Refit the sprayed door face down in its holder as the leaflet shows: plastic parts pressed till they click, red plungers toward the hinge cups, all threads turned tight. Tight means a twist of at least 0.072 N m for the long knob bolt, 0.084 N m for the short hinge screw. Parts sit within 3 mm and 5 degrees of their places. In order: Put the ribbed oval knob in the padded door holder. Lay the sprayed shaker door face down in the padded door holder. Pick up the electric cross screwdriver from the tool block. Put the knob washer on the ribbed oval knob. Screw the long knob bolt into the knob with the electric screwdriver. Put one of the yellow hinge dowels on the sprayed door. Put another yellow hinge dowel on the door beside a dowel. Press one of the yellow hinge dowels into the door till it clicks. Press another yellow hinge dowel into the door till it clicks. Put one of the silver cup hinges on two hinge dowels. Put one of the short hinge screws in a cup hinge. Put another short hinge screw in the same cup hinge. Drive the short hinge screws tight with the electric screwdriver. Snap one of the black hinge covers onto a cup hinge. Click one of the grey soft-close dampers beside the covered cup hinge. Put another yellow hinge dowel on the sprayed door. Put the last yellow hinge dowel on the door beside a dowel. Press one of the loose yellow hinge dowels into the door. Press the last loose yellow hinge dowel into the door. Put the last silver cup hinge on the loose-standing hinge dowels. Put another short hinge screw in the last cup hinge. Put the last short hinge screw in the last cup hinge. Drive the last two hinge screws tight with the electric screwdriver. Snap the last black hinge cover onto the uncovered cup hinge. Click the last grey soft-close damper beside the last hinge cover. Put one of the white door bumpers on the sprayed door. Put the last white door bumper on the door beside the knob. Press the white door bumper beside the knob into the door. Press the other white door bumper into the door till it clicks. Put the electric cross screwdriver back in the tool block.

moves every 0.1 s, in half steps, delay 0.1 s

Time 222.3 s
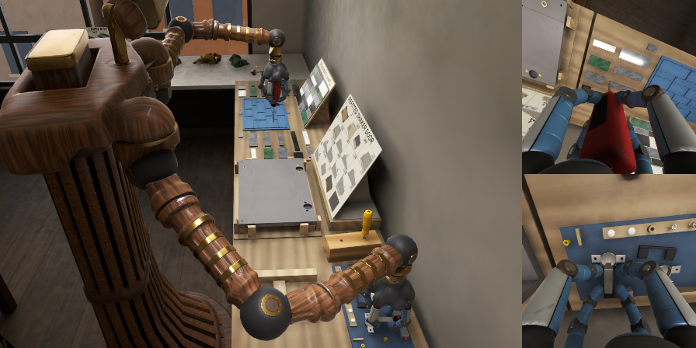C535 R590764436500600500574500568037t500472679i529500679m500529679r472500679e501686382 L515706701499600499407499538035t500529677i530497677m502474676r474498676e413620684

Rt500505500i495500500m500495500r505500500 Lt498476486
Rt500505500i495500500m500495500r506500500 Lt498476486
Rt500501499i499500499m500499499r502500499 Lt498476486
Rt500504497i493499496m500492495r508500495 Lt498476486
Rt500509495i486499492m499486492r514501492 Lt498476486
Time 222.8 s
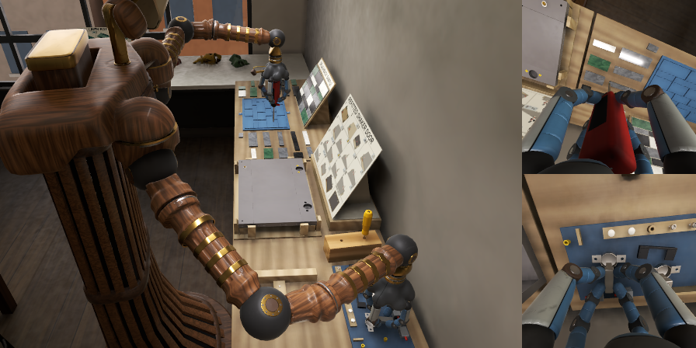C535 R590764436500600500574500568028t500477679i524501679m501524680r477500680e501686382 L515706701499600499407499538035t500529677i530497677m502474676r474498676e413620684

Rt500512494i483499491m499483491r517501491 Lt498476486
Rm497487494r514503493 Lt498476486
R499500496m498488494r512502493 Lt498476486
Rt500507496 Lt498476486
Ri490495495 Lt498476486
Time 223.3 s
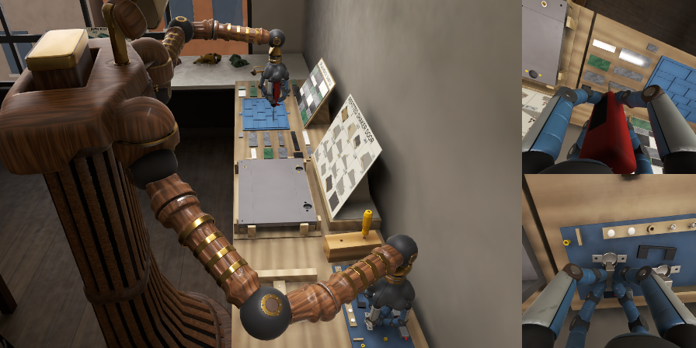C535 R591764436499600500574500568016t500482676i517505675m503518676r483496676e501686382 L515706702499600499407499538035t500529677i530497677m502474676r474498676e413620684

Lt498476486
R497496499 Lt498476486
R497480499 Lt498476486
R497462499 Lt498476486
R494452508 Lt498476486
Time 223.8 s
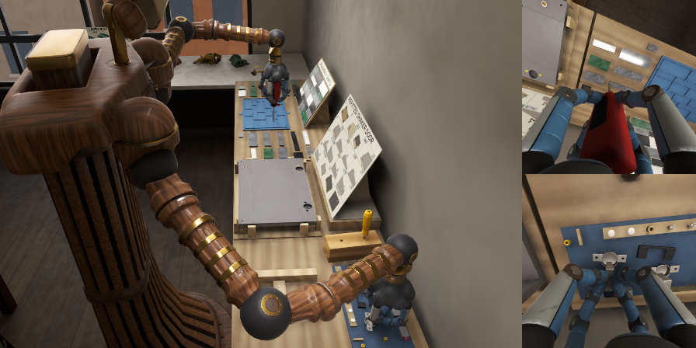C535 R590762436499600500574500568012t500484675i517505675m504516675r485495675e501685382 L515706701499600499407499538035t500529677i530497677m502474676r474498676e413620684

R490452520 Lt498476486
R480460547e519486510 Lt498476486
R470472572e524492519 Lt498476486
R465478588500498500500e526500527 Lt498476486
R463478594e530504532 Lt498476486
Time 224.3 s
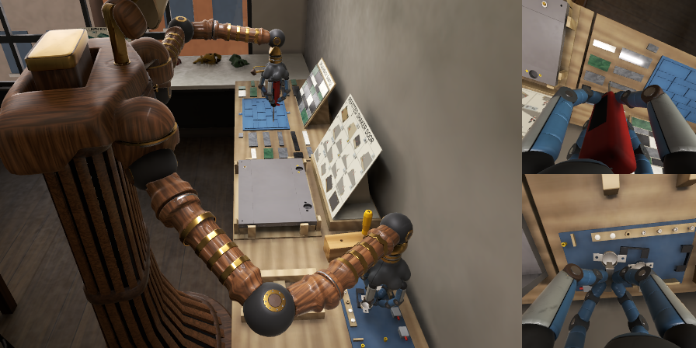C535 R587752446500600500574500568012t500484675i517505675m504516675r485494675e504682382 L515706701499600499407499538035t500529677i530497677m502474676r474498676e413620684

R460476597501498502500e534504537 Lt498476486
R460476597501498502500e536504542 Lt498476486
R459476595e537502546 Lt498476486
R462476596e539502550 Lt498476486
R462478598501498502500e541502556 Lt498476486
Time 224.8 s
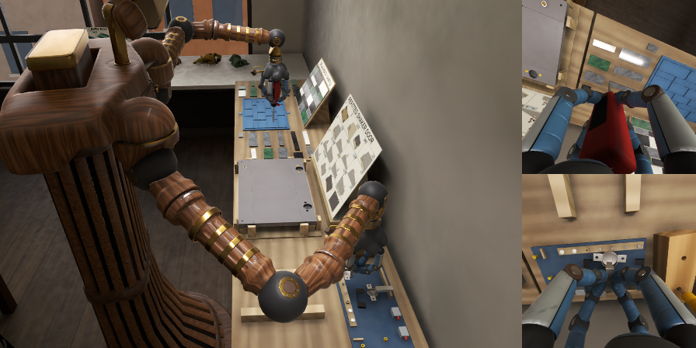C535 R576745473500600499573500569012t500484675i517505675m504516675r485494675e512682391 L515706702499600499407499538035t500529677i530497677m502474676r474498676e413620684

R465482599e540502560 Lt498476486
R467486599502498499500e540502566 Lt498476486
R469488600502498499500e540502571 Lt498476486
R472492601e540502577 Lt498476486
R474496602e540500584 Lt498476486m501536476
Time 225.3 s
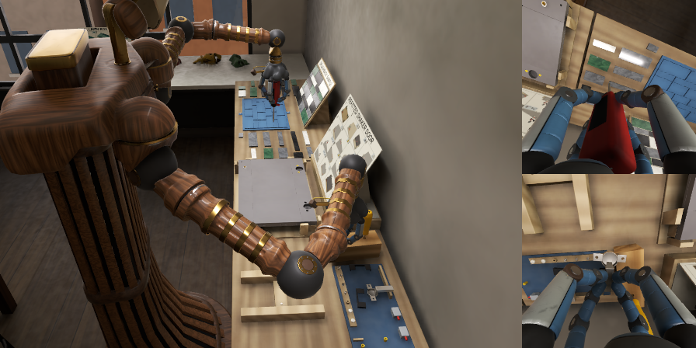C535 R567741501500600499572501570012t500484675i517505675m504516675r485494675e522683407 L515706702498600499407499538035t500529677i530497677m502474676r474498676e413620684

R475498604502498499500 Lt498476486
R477498603502496499500 Lt498476486
R476498602 Lt498476486
R476498602e526494593 Lt498476487
R474496602e523490596 Lt498476487r534499478
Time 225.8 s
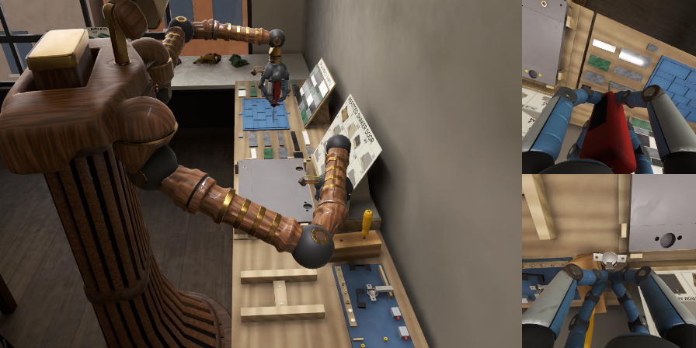C535 R561741530499600499570501571012t500484675i517505675m504516675r485494675e531683431 L515706702498600499407499538035t500529677i530497677m502474676r474498676e413620684

R477496603502498499500e517490598 Lt498476486
R477498603e512492600 Lt498476486
R477498603502498499500e508492601 Lt498476486
R479498603e504488602 Lt498476486
R483496603501498497500e498484604 Lt498476486
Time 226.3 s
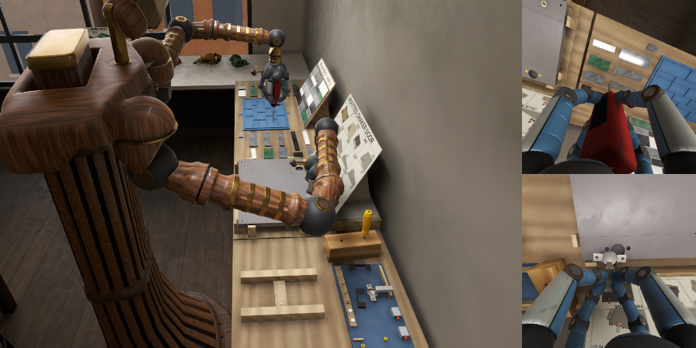C535 R555741559499600499570501572012t500484675i517505675m504516675r485494675e535680457 L515706702499600499407499538035t500529677i530497677m502474676r474498676e413620684

R487494602e493482606 Lt498476486
R488494604e487482608 Lt498476486
R492494604502498499500e481478610 Lt498476486
R494494604e474476613 Lt498476486
R494494604503498497500e468472613 Lt498476486
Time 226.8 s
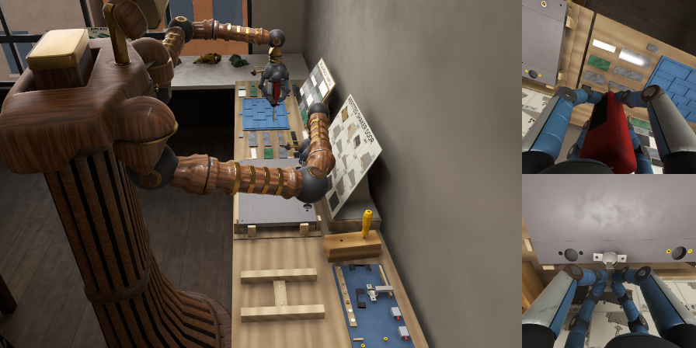C535 R551740589499600499569502573012t500484675i517505675m504516675r485494675e533675487 L515706702499600499407499538035t500529677i530497677m502474676r474498676e413620684

R494494604503498497500e460468616 Lt498476486
R497492605 Lt498476486
R496492603504498499500 Lt498476486
R496496586 Lt498476486
R497502569 Lt498476486i466500479
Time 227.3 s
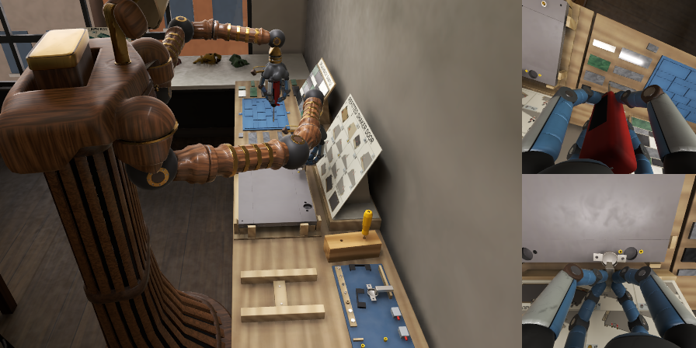C535 R550739619498600499567502574012t500484675i517505675m504516675r485494675e520667518 L515706702499600499407499538035t500529677i530497677m502474676r474498676e413620684

R499512540 Lt498476486
R501522515 Lt498476486
R501520497 Lt498476486
R500508494501500497500 Lt498476486
Lt498476486
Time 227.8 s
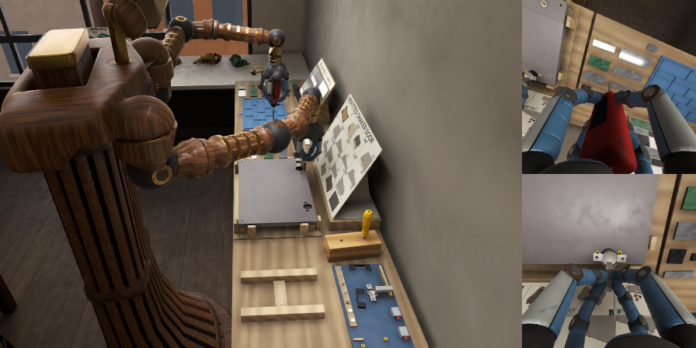C535 R550744630499600500567501574012t500484675i517505675m504516675r485494675e509664533 L515706702499600499407499538035t500529677i530497677m502474676r474498676e413620684

Lt498476486
Lt498476486
Lt498476486
Lt498476486m502535476
Lt498476486
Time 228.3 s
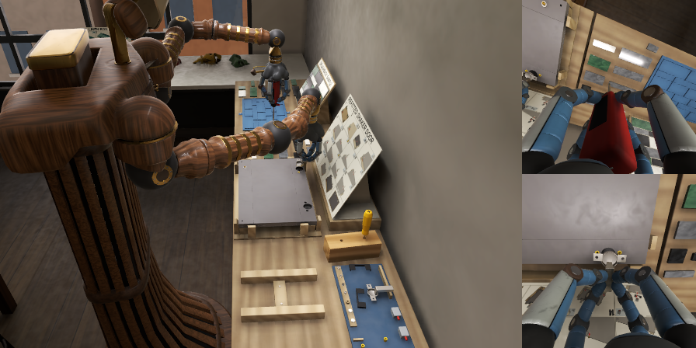C535 R550744630500600500567500574012t500484675i517505675m504516675r485494675e509665533 L515706702499600499407499538035t500529677i530497677m502474676r474498676e413620684

Lt498476486
Lt498476486
Lt498476486
Lt498476486
Lt498476486
Lt498476486
Lt498476486
Lt498476486
R495496493 Lt498476486
R495494491 Lt498476486
Lt498476486
Lt498476486
Lt498476486i466499479
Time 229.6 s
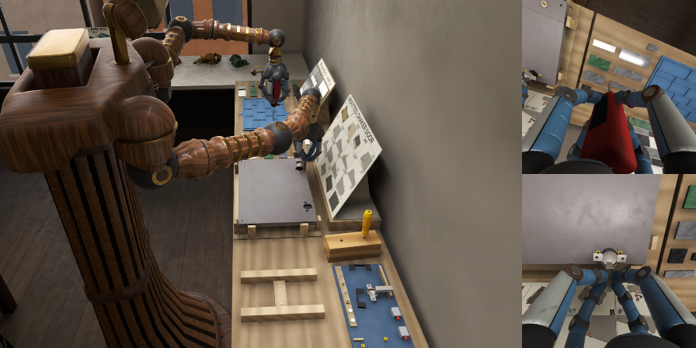C535 R550744629500600500567500574012t500484675i517505675m504516675r485494675e510665532 L515706702499600499407499538035t500529677i530497677m502474676r474498676e413620684

Lt498476486
Lt498476486
R494496496500498494500 Lt498476486
R492496494502496487500 Lt498476486r534500478
R492498494501496485500 Lt498476486
R492500494501496485500e505500496 Lt498476486
